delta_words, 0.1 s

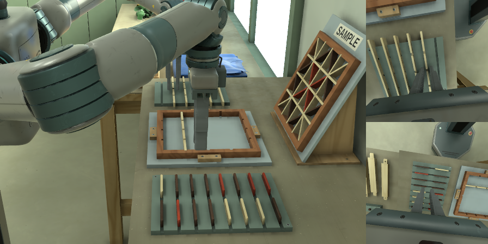R 37 445 841, 0 100 0, -4 0 100, 18. L -31 579 1498, 0 100 0, -100 0 -4, 18. Camera 602, 0 43 90, 100 0 0

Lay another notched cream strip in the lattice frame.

R right 0 L down 8 tipaway 0
